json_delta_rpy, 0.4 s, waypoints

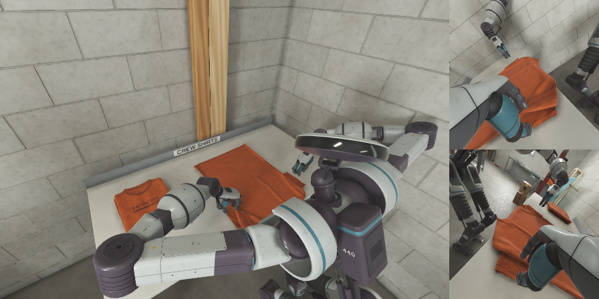R 447 -383 91, 1 -1 -100, 0 100 -1, 32, tips 21 32 153, 30 84 155, 5 84 154. L 449 166 94, 1 0 -100, 0 100 0, 32, tips 21 -32 153, 30 -84 154, 6 -85 154. Base. Camera -85 572 1004, 66 -44 -61, -54 -84 2

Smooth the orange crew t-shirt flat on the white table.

{"right": {"position": {"x": -2.3, "y": -6.9, "z": -39.3}, "rotation": {"roll": 0.6, "pitch": 0.2, "yaw": 0.0}, "thumb": {"thumb_x": 0.0, "thumb_y": -0.2, "thumb_z": 0.0}, "middle": {"middle_x": 0.0, "middle_y": 0.4, "middle_z": 0.0}}, "left": {"position": {"x": 7.6, "y": 0.9, "z": -41.3}, "rotation": {"roll": 0.0, "pitch": 0.1, "yaw": 0.0}, "thumb": {"thumb_x": 0.1, "thumb_y": 0.2, "thumb_z": 0.4}, "index": {"index_x": 0.0, "index_y": 0.1, "index_z": 0.0}, "middle": {"middle_x": 0.0, "middle_y": 0.0, "middle_z": -0.2}}, "base": {"forward": 0.1, "left": 0.0, "turn_left": 0.0}}
